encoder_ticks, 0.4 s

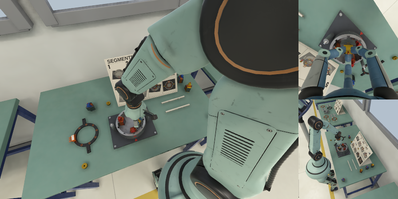R joints -28 10 133 -4 34 -70, 299 157 141, -1 -1 -100, -20 98 -1, 8, tips 0 -14 146, 11 8 146, -8 4 145. Torso joints 317. Base. Camera 36 187 697, 53 -18 -83, -32 -95 0
1732,2161,3559,2002,2437,1248,8,0,-14,146,11,8,146,-8,4,145,317,0,0,2048

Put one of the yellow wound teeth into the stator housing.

1732,2179,3561,2000,2421,1243,0,0,-1,139,-3,-7,136,2,-1,139,317,0,0,2048
